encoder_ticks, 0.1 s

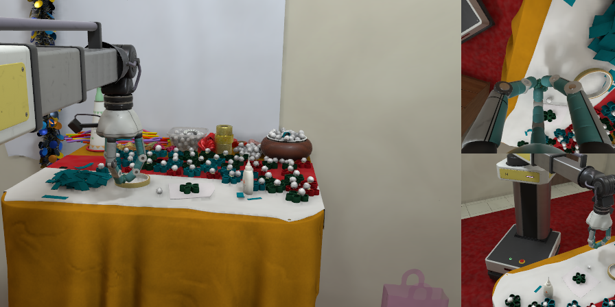R joints -47 146 174 0 -90 10, 566 558 830, 0 0 -100, 80 60 0, 11, tips 0 -11 146, 12 7 147, -12 7 146. Torso joints 592. Camera 112 -353 1142, 62 74 -25, 77 -64 2
1510,146,174,2045,1023,2163,11,0,-11,146,12,7,147,-12,7,146,592

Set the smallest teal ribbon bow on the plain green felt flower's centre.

1550,161,188,2043,1024,2123,0,0,-9,145,9,6,145,-9,6,145,592
